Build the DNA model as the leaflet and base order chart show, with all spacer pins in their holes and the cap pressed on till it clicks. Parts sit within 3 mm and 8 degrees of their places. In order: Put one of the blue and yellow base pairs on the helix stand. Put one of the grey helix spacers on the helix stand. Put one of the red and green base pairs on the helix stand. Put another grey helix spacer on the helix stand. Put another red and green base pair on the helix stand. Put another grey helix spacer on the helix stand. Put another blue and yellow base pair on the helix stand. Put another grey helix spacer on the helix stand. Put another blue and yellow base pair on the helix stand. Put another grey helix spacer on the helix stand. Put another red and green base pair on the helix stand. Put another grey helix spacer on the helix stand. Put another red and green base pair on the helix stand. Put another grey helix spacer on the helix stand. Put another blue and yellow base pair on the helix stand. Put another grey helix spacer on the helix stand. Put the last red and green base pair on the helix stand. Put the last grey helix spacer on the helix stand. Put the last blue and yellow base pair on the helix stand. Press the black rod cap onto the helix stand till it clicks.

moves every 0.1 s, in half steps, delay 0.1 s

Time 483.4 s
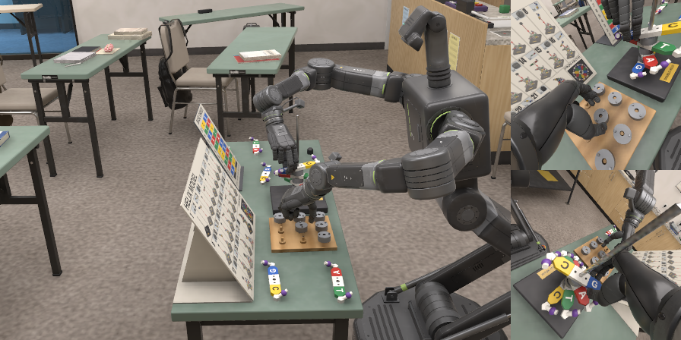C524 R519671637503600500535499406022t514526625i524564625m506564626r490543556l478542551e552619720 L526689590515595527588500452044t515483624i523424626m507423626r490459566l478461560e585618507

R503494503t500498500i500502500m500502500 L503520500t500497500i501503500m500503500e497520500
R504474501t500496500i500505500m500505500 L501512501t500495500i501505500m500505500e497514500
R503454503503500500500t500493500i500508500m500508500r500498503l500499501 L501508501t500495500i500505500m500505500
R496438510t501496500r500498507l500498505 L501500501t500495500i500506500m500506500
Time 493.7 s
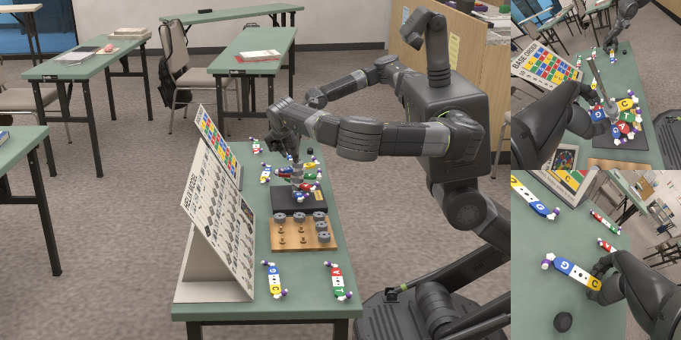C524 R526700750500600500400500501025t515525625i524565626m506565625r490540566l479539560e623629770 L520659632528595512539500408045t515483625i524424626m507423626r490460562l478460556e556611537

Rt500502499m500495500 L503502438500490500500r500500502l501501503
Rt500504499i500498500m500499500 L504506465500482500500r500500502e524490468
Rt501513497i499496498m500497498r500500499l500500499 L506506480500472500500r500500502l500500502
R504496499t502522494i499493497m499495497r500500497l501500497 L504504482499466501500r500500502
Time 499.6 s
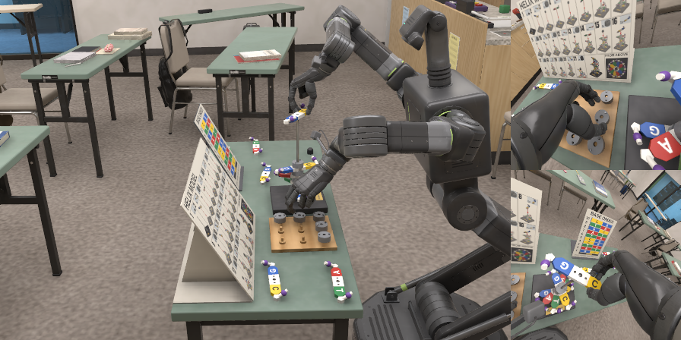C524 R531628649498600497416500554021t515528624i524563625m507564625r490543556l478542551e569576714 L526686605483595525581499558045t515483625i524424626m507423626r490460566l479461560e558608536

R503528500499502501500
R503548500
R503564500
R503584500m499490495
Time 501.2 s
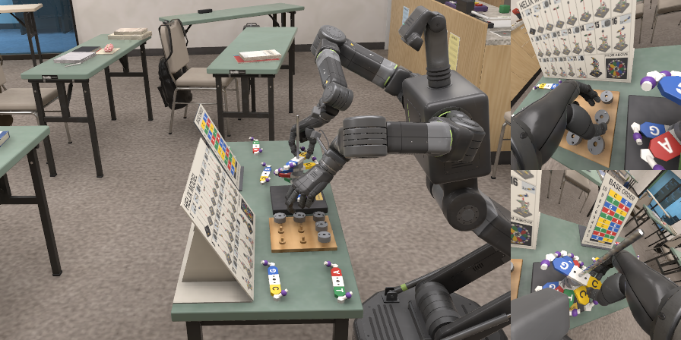C524 R531664648498600497416500555021t515528625i524563625m507564624r490543556l478542551e558591711 L526686605483595525581499558045t515483625i524424626m507423626r490460566l479461560e558609536

R503498500t501517496i498491498m499493498 L501506501
Rt500506499i499497499m500498499 L503514500499500501500e494526500
Rt500499500i500501500m500501500 L503522500e494540491
R501498501t500499500 L503526500
Rt500498500i500502500m500502500 L501524501
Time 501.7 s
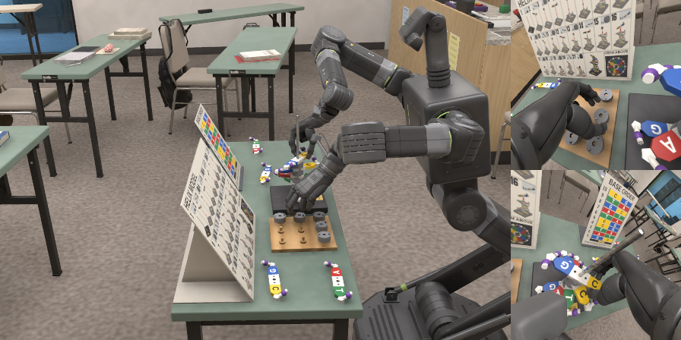C524 R531664648498600497416500555024t515526625i524565625m507565625r490543556l478542551e558591711 L526690605482595525581500558045t515483625i524424626m507423626r490460566l479461560e557615536

R501494501t500498500i500502500m500502500 L503522500t500497500i500503500m500503500
R501474501t500495500i500506500m500506500r500499501l500499501 L501514501t500494500i500506500m500506500
R501452501t500494499i500507500m500507500r500499502l500500503 L501508501
R499442510t500496500r500498506l500499503e523472514 Lt500495500i500506500m500506500
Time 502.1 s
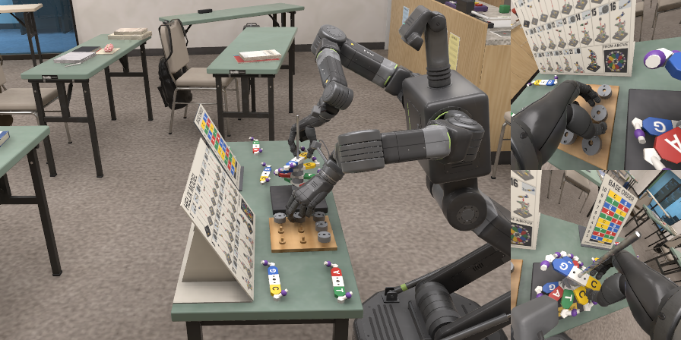C524 R531662648498600497416500555029t515524625i524567625m507567625r490543556l478542551e558590711 L526694605482595525581500558040t515481625i524426626m507426626r490460566l479461560e556617536

R497444525m500503501r500499504l501498506 Lt500496500i500506500m500506500
R493462555 Lt500495500i500506500m500506500
R487480583r500498503l500500503 Lt500500499i500503500m500500499
R480498599r500498503l500500502 L501498501t501491498i499503499m500503498r500499499l500500499
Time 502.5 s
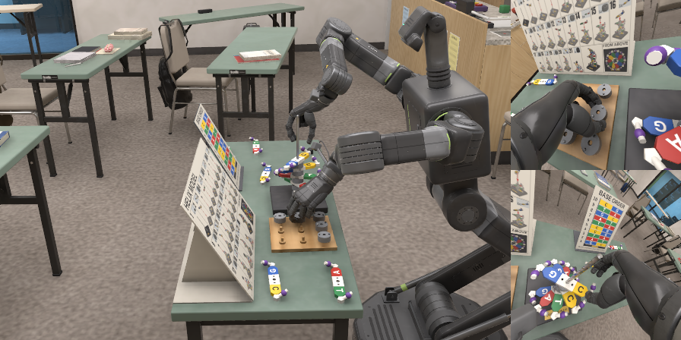C524 R530652656498600496416500555039t515520625i524573625m507573625r490541561l479539557e565587723 L526695605482595525581500558030t515478625i524433626m507432626r490460566l479461560e556618536

R477510599503496500500r500499503e540524587 Lt501482496i499507498m499507497r500500497l500500497
R477518590503488500500r500500502e542530579 Lt502476494i498510497m499511497
R477520582503482500500l501500501e543536578 L501494499t502478494i498511497r500500497l501500497
R473526586501482499500r500501502e548546580 L501472499t502478494i498512497m500512496r500500497l501499497
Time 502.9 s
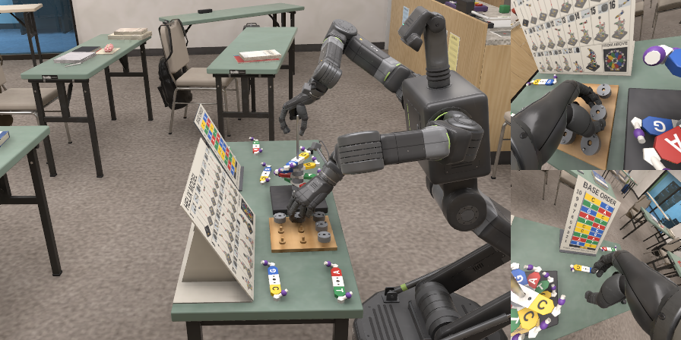C524 R525654676498600497413500550038t515520625i524573625m507573625r490539564l478539559e574593740 L526695605482595525581500558028t515475624i524433626m506432625r490460563l479461557e556618536

R467532597500484500500e553554577 L501448501r500500497
R465534604500484500500e560552573 L501424507r500500497l500500498
R468532604501484501500 L503414511501502501500r500500497l500500498
R467532603501486501500 L503432511500510500500
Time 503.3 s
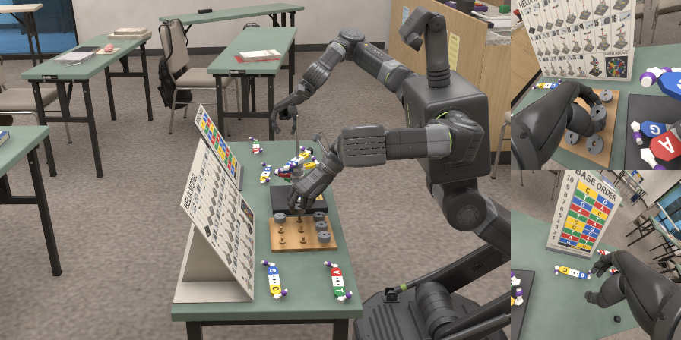C524 R518660694500600497408501540038t515520625i524573625m507573625r490540566l479540559e583601752 L526686605482595525581500558028t515475624i524433626m506433625r490460560l479460555e558612535

R465532602501486501500 L500456508500518500500r500499498l500499498e517474486
R464532603501484501500 L500458511500524500500e520470483
R465530602503484500500 L501444516500528500500
R468530602503484500500 L501424524500534500500r499499499l500499499
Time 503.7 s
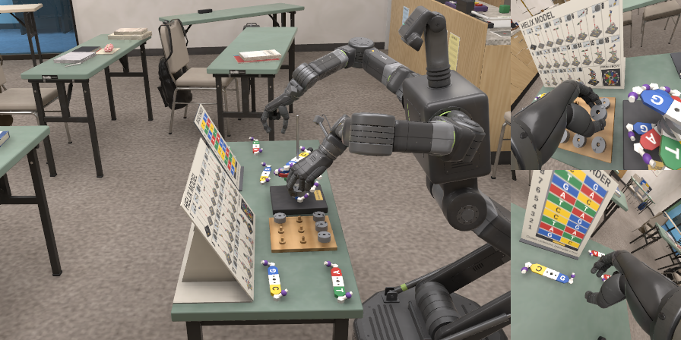C524 R510669719500600498404500528038t515520625i524573625m507573625r490540566l479540559e597613763 L526673608486595527589500546028t515475624i524433626m506433625r491459558l479460552e563603531

R468532602501484501500 L500412528500536500500
R465530602501484501500e517516509 L500406531501538501500e531460483
R465530602501486501500e506510506 L498404533501540501500r500499499l500499499
R467528597501486501500e499508501 L500404531500540500500
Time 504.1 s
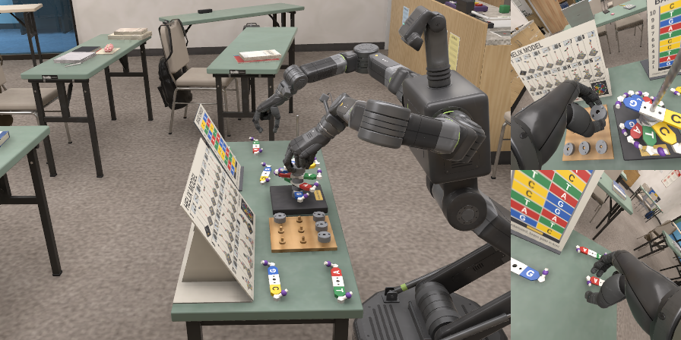C524 R504675738500600499402501518038t515520625i524573625m507573625r490540566l479540559e600617765 L526657614492595529597500525028t515475624i524433626m506433625r490459557l478459552e567598529

R470530592501484501500 L500404531501540499500
R474522576501482501500 L500404531501540499500
R480520559503482500500 L501410530500538500500
R481524555 L501424524501536501500
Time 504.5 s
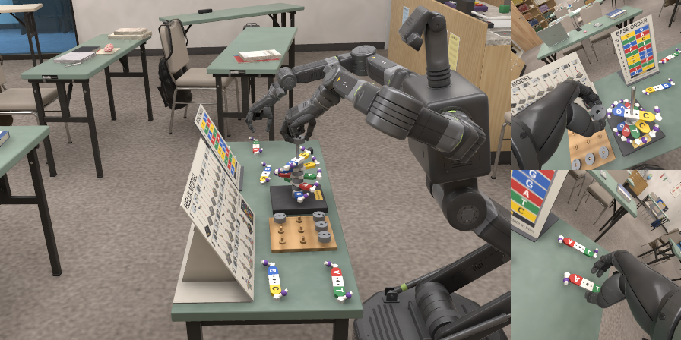C524 R497681757500600499400500507038t515520625i524573625m507573625r490540566l479540559e598619765 L526637621501595531600500496028t515475624i524433626m506433625r490458556l478458551e571592528

R481532558501496501500 L501440518501532501500
R487532544 L501456516500526500500
R494528523 L501462521500522500500e493490516
R499514507 L503462537
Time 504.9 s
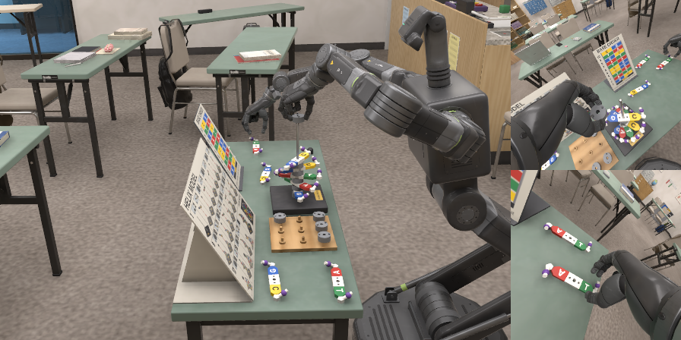C524 R493688769500600500400500502038t515520625i524573625m507573625r490540566l479540559e593623763 L526624626508595529596500473028t515475624i524433626m506433625r490458556l478458551e570591530

L504462552501504501500
L505480559
L502504554
L501522533
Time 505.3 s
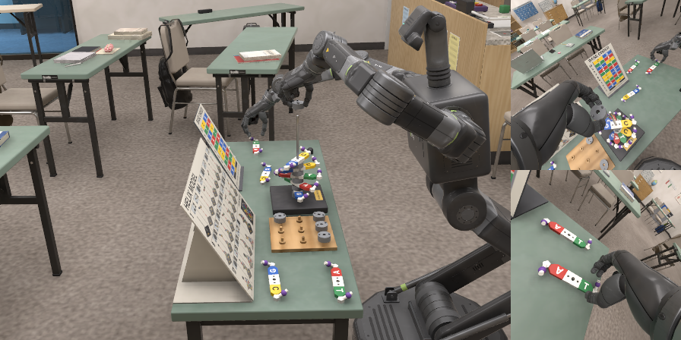C524 R493690770500600500400500502038t515520625i524573625m507573625r490540566l479540559e593623763 L527618638510595529595500468028t515475624i524433626m506433625r490458556l478458551e566586541

R501496496 L501526510
L503516497
hold
hold
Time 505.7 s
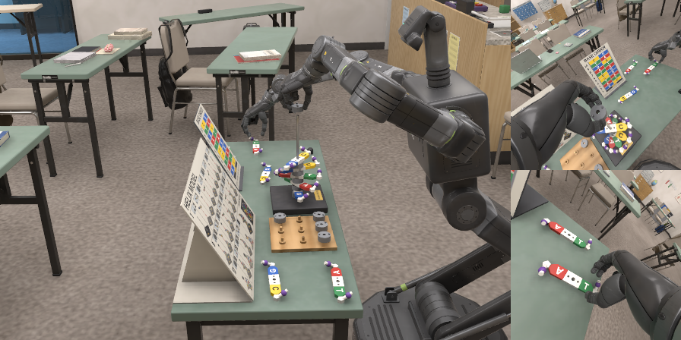C524 R493690769500600500400500502038t515520625i524573625m507573625r490540566l479540559e593623763 L527622641509595529595501468028t515475624i524433626m506433625r490458556l478458551e565587541

hold
hold
hold
R501496496
R503494494 L503498494
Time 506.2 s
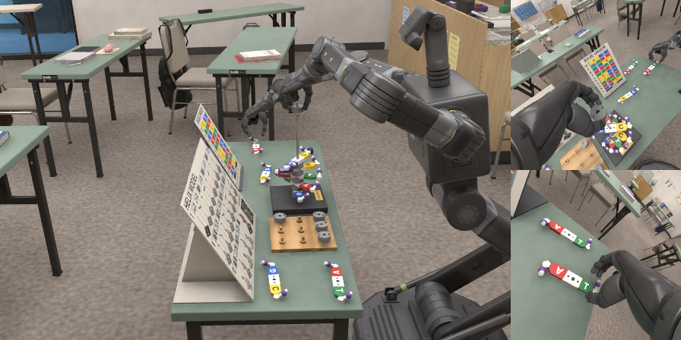C524 R493690770500600500400500502038t515520625i524573625m507573625r490540566l479540559e593623763 L527622641509595529595501468028t515475624i524433626m506433625r490458556l478458551e565587541

hold
hold
hold
hold
L501502499500498500500e503492506
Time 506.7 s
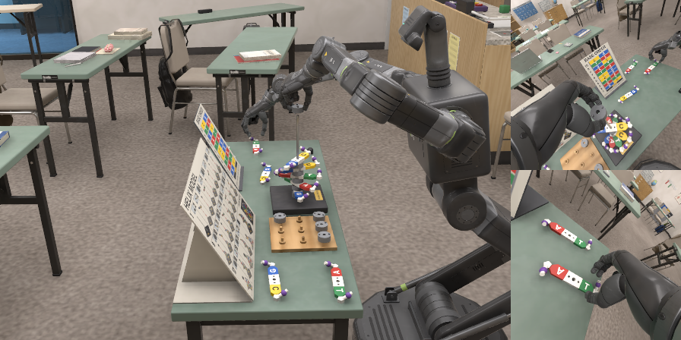C524 R493690769500600500400500502038t515520625i524573625m507573625r490540566l479540559e593623763 L527623640509595529595501468028t515475624i524433626m506433625r490458556l478458551e565587541

L503504500500496500500
L503506500
L503506497
L503510497
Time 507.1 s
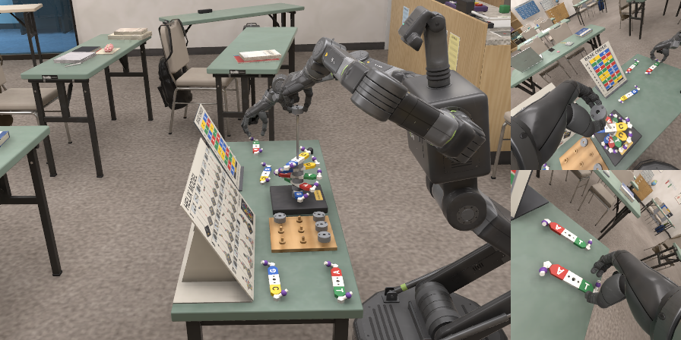C524 R493690769500600500400500502038t515520625i524573625m507573625r490540566l479540559e593623763 L527624641509595529595500470028t515475624i524433626m506433625r490458556l478458551e565586541

L503510497
L501510499
L501508499
L503508497
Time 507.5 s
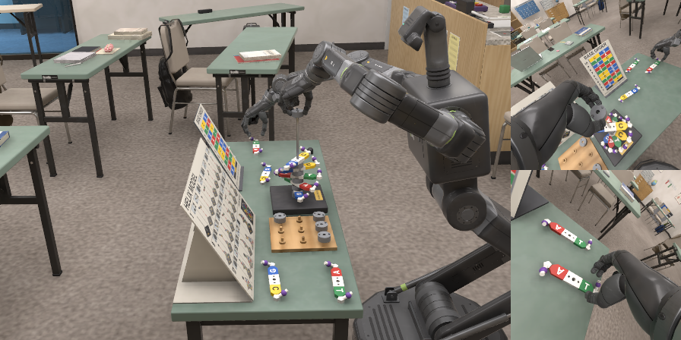C524 R493690769500600500400500502038t515520625i524573625m507573625r490540566l479540559e593623763 L527626641509595529595500470028t515476624i524433626m506433625r490458556l478458551e565587541

L503508497
hold
hold
hold
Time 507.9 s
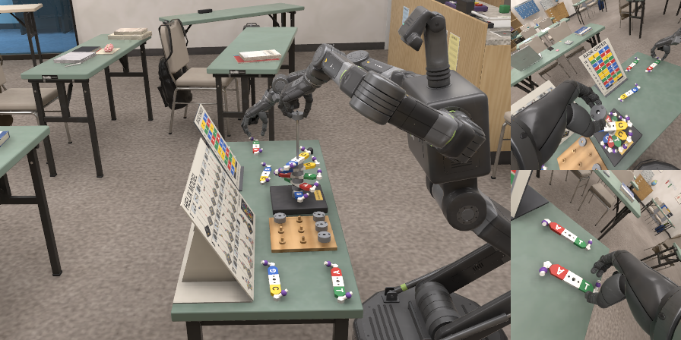C524 R493690769500600500400500502038t515520625i524573625m507573625r490540566l479540559e593623763 L527628641509595529595500470028t515476624i524433626m506433625r490458556l478458551e564588541

L501512499
L501528499
L503548497
L503564497
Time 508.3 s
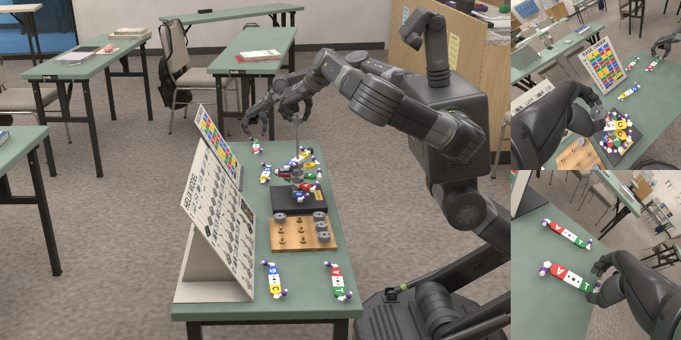C524 R493690769500600500400500502038t515520625i524573625m507573625r490540566l479540559e593623763 L527632641509595529595501470028t515476624i524433626m506433625r490458556l478458551e564589541

L503584497e484528498
L501592499
L503584497
L503568497
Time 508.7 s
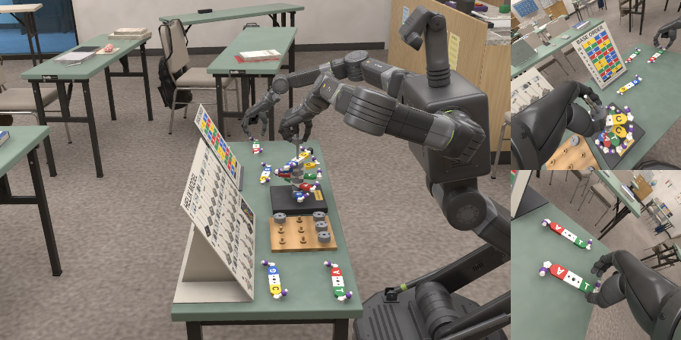C524 R493690769500600500400500502038t515520625i524573625m507573625r490540566l479540559e593623763 L527652641509595529595500469028t515476624i524433626m506433625r490458556l478458551e560597540

L501546499
L503532500
R501496499 L503520497
L503512497e499502501
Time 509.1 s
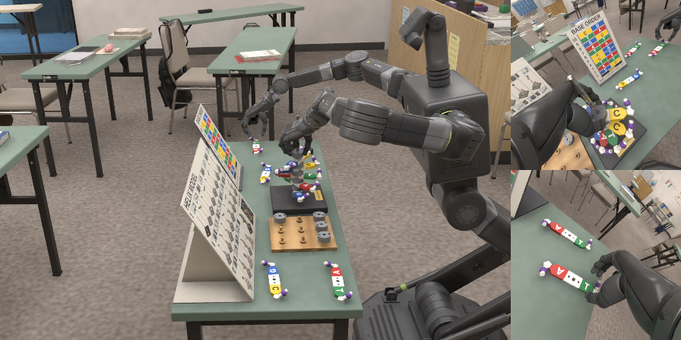C524 R493690769500600500400500502038t515520625i524573625m507573625r490540566l479540559e593623763 L527660641509595529595500470028t515476624i524433626m506433625r490458556l478458551e558601541

L501506499
L501506499
hold
Lt501478493i499512496m500510496r500499500
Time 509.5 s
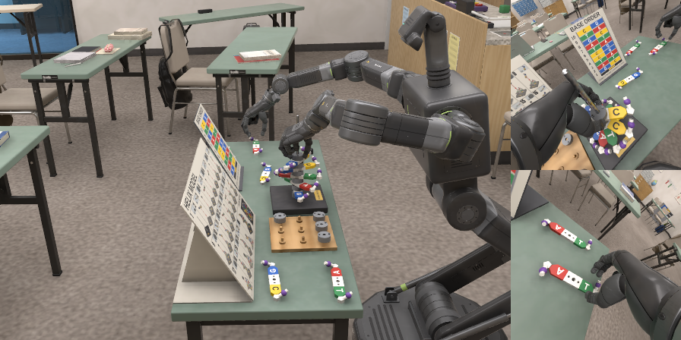C524 R493690769500600500400500502038t515520625i524573625m507573625r490540566l479540559e593623763 L527661641509595530595501469028t515476624i524433626m506433625r490458556l478458551e557602541

hold
hold
R503506497 Lt501489498i499506499m500505499
R503516497500498500500 Lt500500501i499500500m499500500r500501500
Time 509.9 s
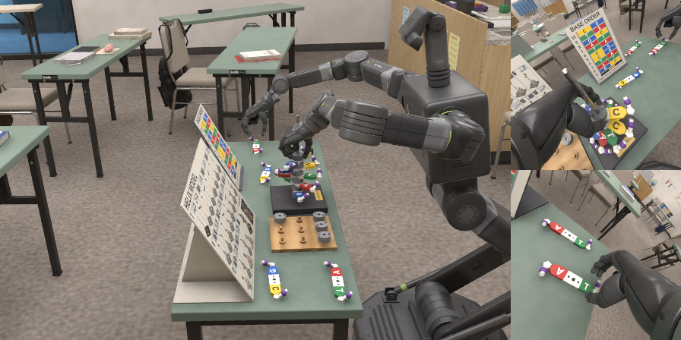C524 R493690769500600500400500502038t515520625i524573625m507573625r490540566l479540559e593623763 L527661641509595530595501470028t515476624i525434625m507433625r490457556l478458551e557602541

R501526499 Lt500501500i499499500m500499500
R501532499 Lt500501500i499498500m500498500
R501530499 Lt500501499i500498500m500498500
R501524499t500505500i500497500m500497500e490506496 L501496496t500502500i500497500m500497500
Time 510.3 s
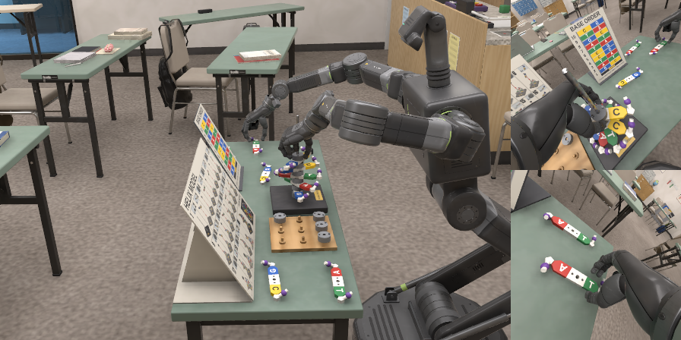C524 R493698769500600500400500501038t515520625i524573625m507573625r490540566l479540559e591626762 L527662641509595529595500470033t515478625i524431626m507431625r490458556l478458551e557602541

R503516497t500507500i500495500m500495500e493500496 L497478483t500507500i500491500m500493500r500500503l500502503
R503510497i500495500m500495500 L492462466500500500500t500505500i500493500r500501504l500501503
Rt500506500i500495500m500494500 L486454443t500503500r500503505l501502506
Rt500506499i500495500m500494500 L481462426r500501506l500500504
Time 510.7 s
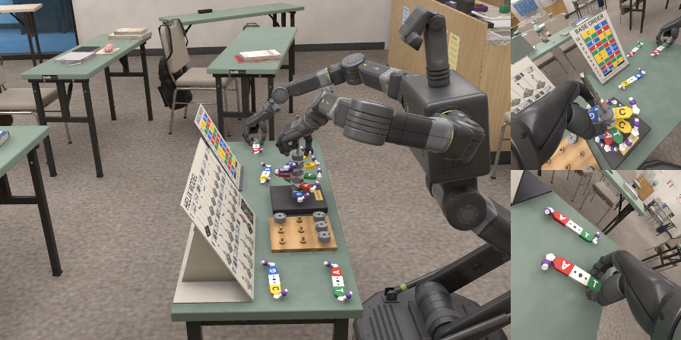C524 R493700769500600500400500501028t515525625i524568625m507569625r490540566l479540559e590626762 L525657636509595529595500470044t515483624i524424626m507424625r490459559l478459553e560600538

Rt500506499i500495500m500494500 L474484419
Rt500502500i500495500m500499500 L474510425500498497500r500499503l500500502e533520448
Rt500506498i499498499m500497498 L481522446500492497500r500500502e520516469
R503502500500498500500t501515496i499495498m499494497r500500498l500500498 L490518470500484500500r500500502e509504489
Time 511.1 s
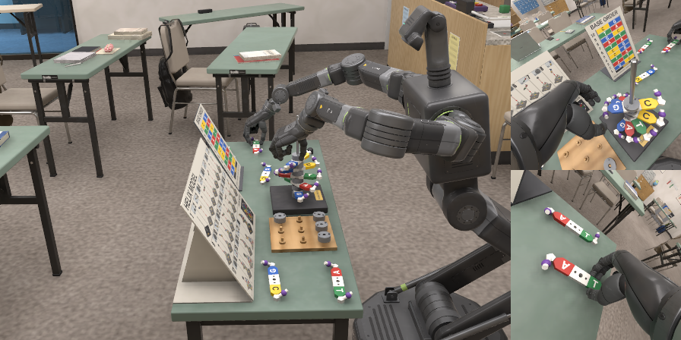C524 R493700769500600500400500501023t514526625i524564626m507565626r490540566l479540559e590626762 L520656619509595530596499472045t515483624i524424626m507424625r490460565l478460558e568603524

Rt503523493i498492497m499490496r500500497 L496516484499474501500l500500501
R503496500t503524492i499491497l500500497 L497514486499464501500
R503474500r500500497 L499518487500462500500l500501501
R503448494t502522493i499490497m500490496r500500497l501500498 L497520486500462500500l501501501
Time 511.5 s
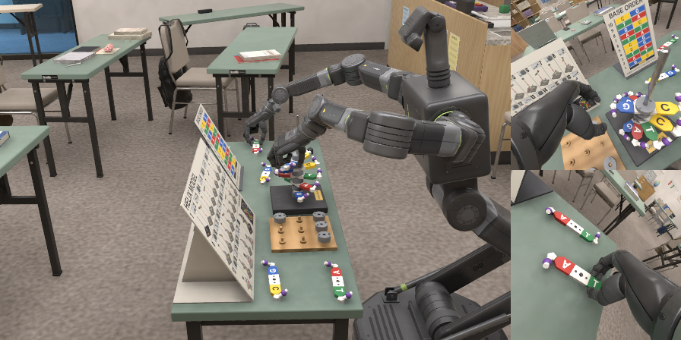C524 R493699769500600500400500500021t515529624i524565625m506565625r490540563l479540557e591626762 L518660617502595531600499495045t515483624i524424626m507424626r490460566l478460559e568603525

R507424479l501501498 L497526483500462500500
R513416459t502521493r500500497l501501498 L496532482500460500500
R519420436e528464509 L496538482500460500500
R525430417r500500497l500500498 L493538482499462501500
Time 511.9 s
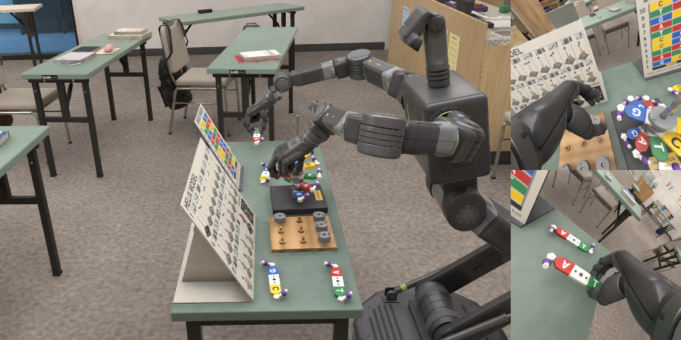C524 R495685764500600500400500500021t515529624i524565625m507565625r491540560l479540554e595622764 L517666614495595531598499519045t515483624i524424626m507424625r490460566l479461560e565605527

R528436408 L493538482499462501500
R528440405499498499500r499501498l500500498 L493540482500462500500e476510530
R526438404 L493538482500460500500e476510530
R529436404 L492538480500460500500
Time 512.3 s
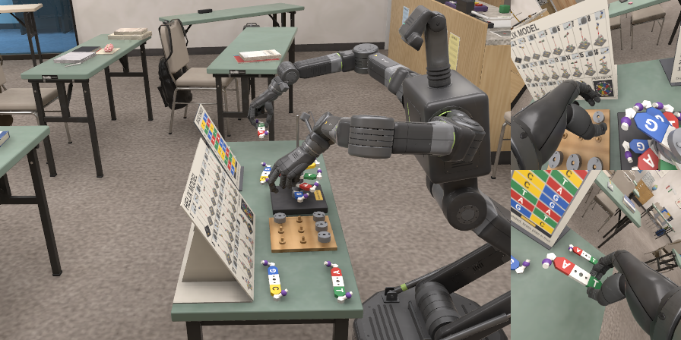C524 R500672745500600500400500500021t515529624i524565625m507565625r490540558l479541552e600617765 L515674610486595528589500546045t515483624i524424626m507424625r490460566l479461560e560607533

R529436404r500501499l500501499e497474494 L494538480500462500500
R528434403497498500500e490468490 L493536482500462500500
R528438405 L494532483499466501500
R528440405r500502499 L496528487499472501500
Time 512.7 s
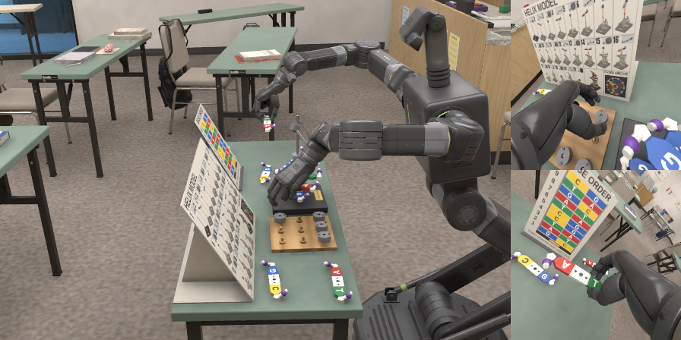C524 R506658722499600499400499499021t515529624i524565625m507565625r490541557l478542551e599611763 L512683606478595522571500571045t515483624i524424626m507424626r490460566l479461560e555613540

R528438405499498499500 L497520491500480500500
R528438405 L499512493500486500500
R529438404e471450470 L500504494500492500500
R529436404e471444464
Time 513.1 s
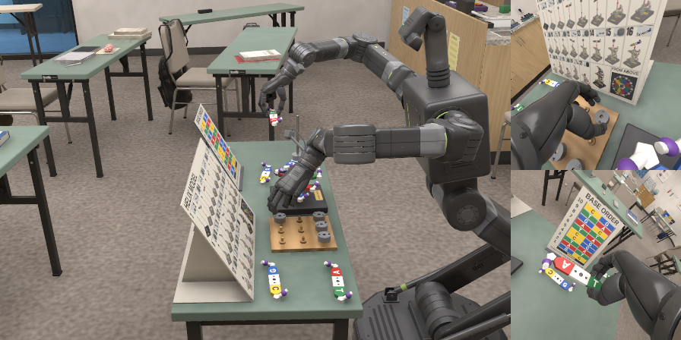C524 R511645703500600498400500498021t515529624i524565625m507565625r490543556l478542551e593602759 L511686604476595519562500578045t515483624i524424626m507424625r490460566l479461560e553615542

R529436404e471444462
R528438405499498499500e469448457
R526436404e471442450
R528440405497498500500
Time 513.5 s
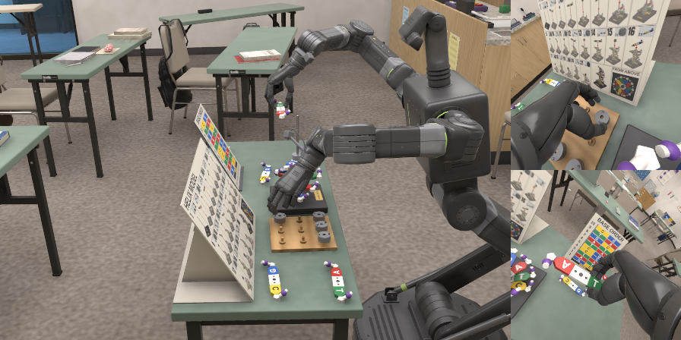C524 R517633683500600498400500497021t515529624i524565625m507565625r490543556l478542551e587590749 L511687604476595519562500578045t515483624i524424626m507424625r490460566l479461560e553615542

R528438405
R529440404 L503498500
R529450401e476446431
R530464403e481450429
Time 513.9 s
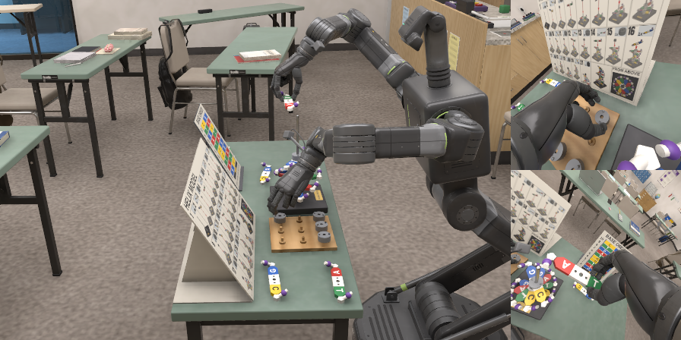C524 R522621663500600497400500497021t515529624i524565625m507565625r490543556l478542551e582579737 L512687604476595519562500578045t515483624i524424626m507424625r490460566l479461560e553615543

R525484420e481466440 L501498499
R519506439e482482456
R510520468e486494477
R506526489e490504493
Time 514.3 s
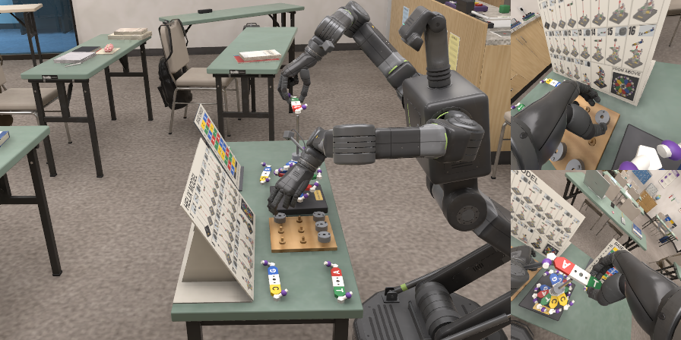C524 R526621649500600497400500497021t515529624i524565625m507565625r490543556l478542551e578574727 L511687604476595519562500578045t515483624i524424626m507424626r490460566l479461560e553615543

R503516500
R503508500
hold
R503498500500498500500
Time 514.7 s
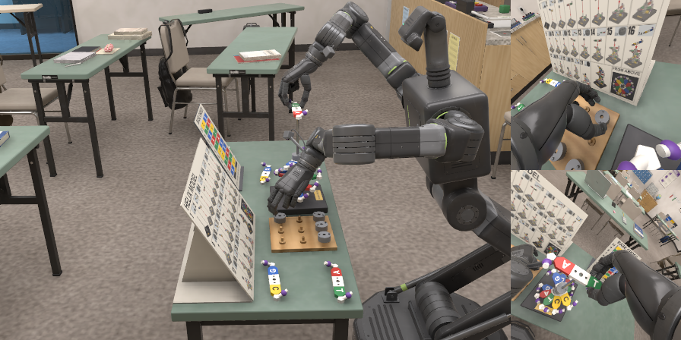C524 R526624649500600497400500497021t515529624i524565625m507565625r490543556l478542551e578575727 L511687604476595519562500578045t515483624i524424626m507424626r490460566l479461560e553615543

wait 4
R501498501 L501498501
hold
Rt501521494m499489496
hold
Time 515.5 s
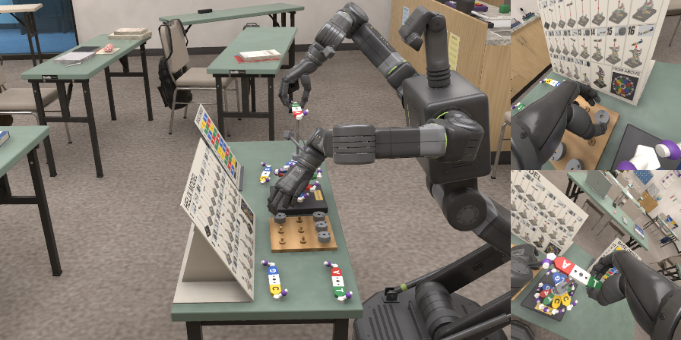C524 R526624649500600497400500496021t515529624i524565625m507565625r490543556l478542551e578575727 L511687604476595519562500578045t515483624i524424626m507424625r490460566l479461560e553615543

hold
R504500501
R506502500500500503500
R506504500500498503500
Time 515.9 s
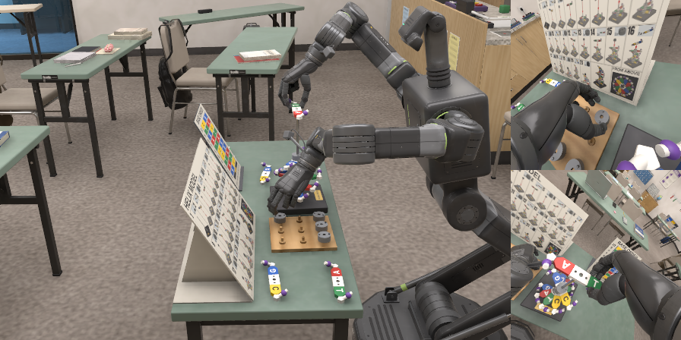C524 R526624649500600497400500496021t515529625i524565625m506565625r490543556l478542551e578575727 L511687604476595519562500578045t515483624i524424626m507424626r490460566l479461560e553615543

R506506500
R503508500
R501508501
R501506501
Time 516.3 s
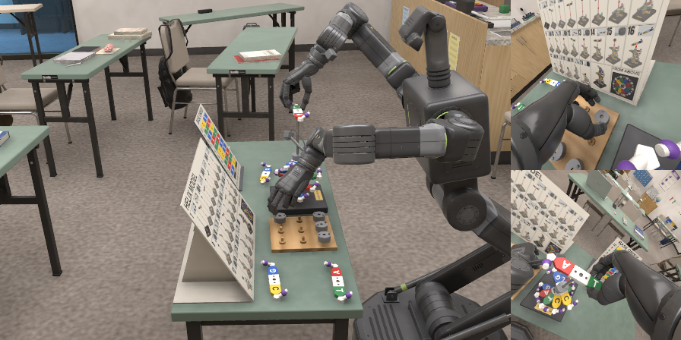C524 R526626650499600497400499495021t515529625i524565625m506565625r490543556l478542551e578576728 L511687604476595519562500578045t515483624i524424626m507424626r490460566l479461560e553615543

R503506500
R503506497
R501508499
R503506500
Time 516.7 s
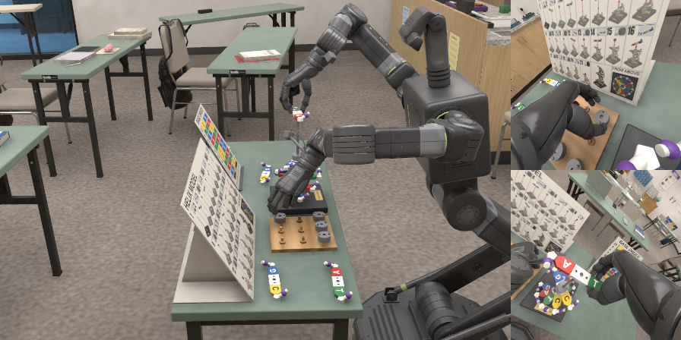C524 R526628649499600497400499495021t515529625i524565625m506565625r490543556l478542551e577577728 L511687604476595519562500578045t515483624i524424626m507424625r490460566l479461560e553615543

L501498501
hold
R501498501
hold
R501500501
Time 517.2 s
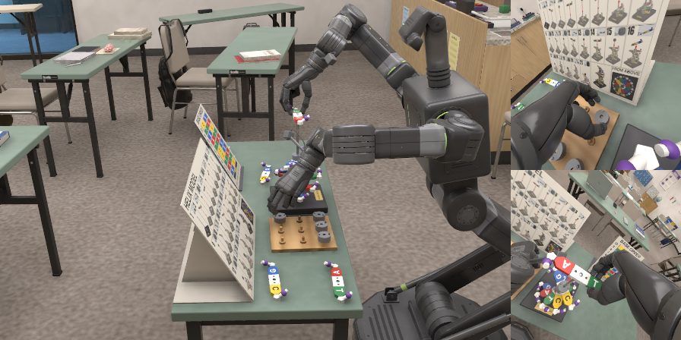C524 R526629649499600497400499495021t515529625i524565625m506565625r490543556l478542551e577577728 L511687605476595519562500578045t515483624i524424626m507424625r490460566l479461560e553615543

R503512500500502500500
R503526500
R503548500500502500500e489508494
R503564500
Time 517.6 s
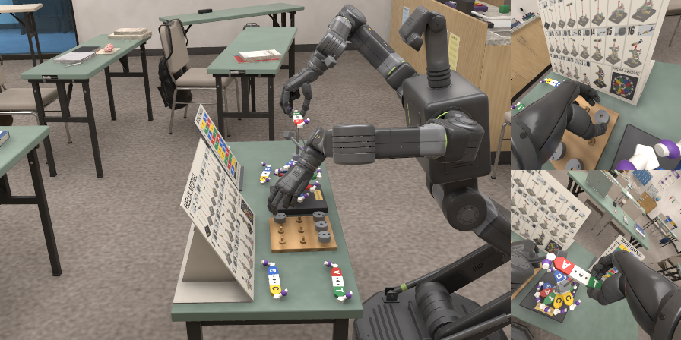C524 R526633649499600497400499496021t515529625i524565625m506565625r490543556l478542551e575578728 L511687605476595519562500578045t515483624i524424626m507424625r490460566l479461560e553615543

R503578500
R503582500
R503572500
R503554500e483516494
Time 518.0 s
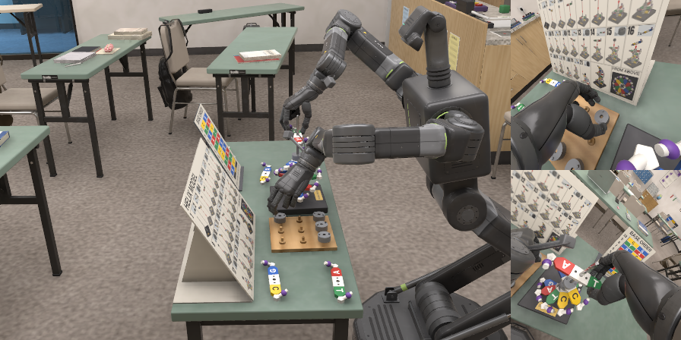C524 R527649649499600497400499496021t515529625i524565625m506565625r490543556l478542551e570584727 L511687605476595519562500578045t515483624i524424626m507424625r490460566l479461560e553615543

R501534501
R503522500
R503514500
R501510501
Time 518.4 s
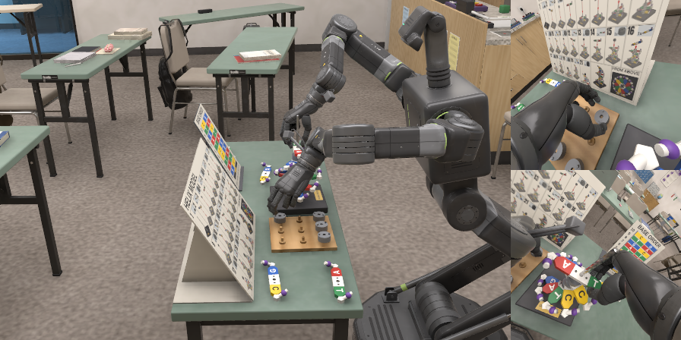C524 R527657649499600497400499496021t515529625i524565625m506565625r490543556l478542551e568585726 L511687605476595519562500578045t515483624i524424626m507424626r490460566l479461560e553615543

R501504501
R501504501
hold
hold
